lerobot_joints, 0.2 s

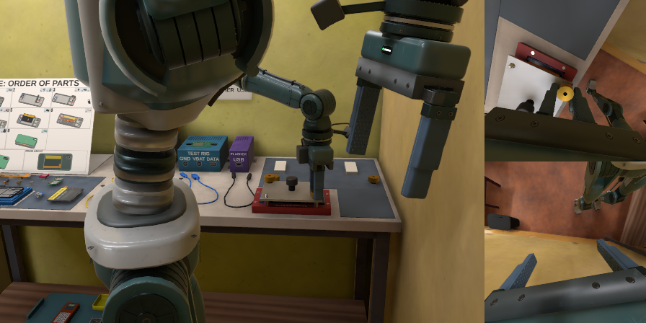R joints 12 133 -15 141 127 -68 28, 223 -331 337, -17 2 -98, -1 100 2, 110. L joints 39 55 -70 110 56 -78 -133, 365 250 53, 0 0 -100, -10 -100 0, 27. Torso joints 504. Base. Camera 1 -751 500, 18 93 -33, 98 -20 -3
{"right_j1.pos": 12.0, "right_j2.pos": 132.8, "right_j3.pos": -14.7, "right_j4.pos": 140.7, "right_j5.pos": 126.9, "right_j6.pos": -67.9, "right_j7.pos": 28.1, "right_grip.pos": 100, "left_j1.pos": 39.2, "left_j2.pos": 55.4, "left_j3.pos": -69.6, "left_j4.pos": 110.0, "left_j5.pos": 56.4, "left_j6.pos": -78.1, "left_j7.pos": -132.7, "left_grip.pos": 25, "t1.pos": 504.4, "forward.pos": 0.0, "left.pos": 0.0, "turn_left.pos": 0.0}

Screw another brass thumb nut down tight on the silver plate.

{"right_j1.pos": 12.0, "right_j2.pos": 132.8, "right_j3.pos": -14.7, "right_j4.pos": 140.7, "right_j5.pos": 126.9, "right_j6.pos": -67.9, "right_j7.pos": 28.1, "right_grip.pos": 100, "left_j1.pos": 37.0, "left_j2.pos": 54.7, "left_j3.pos": -66.8, "left_j4.pos": 109.9, "left_j5.pos": 55.5, "left_j6.pos": -79.3, "left_j7.pos": -114.8, "left_grip.pos": 34, "t1.pos": 504.4, "forward.pos": 0.2, "left.pos": -0.1, "turn_left.pos": 0.0}
